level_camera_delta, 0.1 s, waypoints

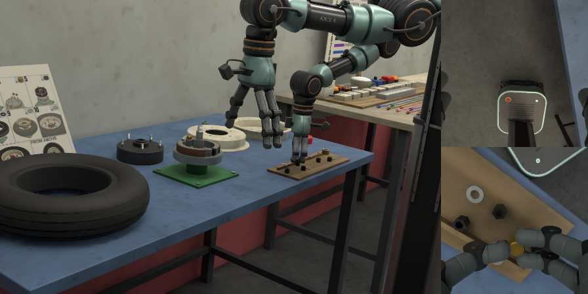R 270 490 1663, 0 100 0, 0 0 -100, 4, tips 0 -12 128, 12 9 130, -12 9 130. L 83 272 1108, 0 100 0, -52 0 85, 126, tips 0 75 145, 12 -74 147, -12 -74 147. Base. Camera 528, 2 27 96, 100 -9 0

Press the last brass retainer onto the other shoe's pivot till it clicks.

R503499501499500501496t500505498i500496498m500496498 L504498502500500500500 B530499501
